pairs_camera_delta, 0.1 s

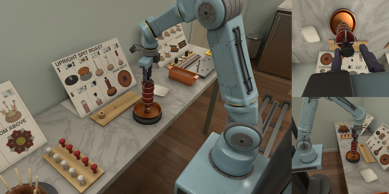R 16 -113 951, -1 81 59, -39 54 -75, 44. Base. Camera 722, 1 -80 -60

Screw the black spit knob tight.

position x=+1 y=-21 z=-13 grip=+9 | base forward=+0 left=+0 turn_left=+0.0
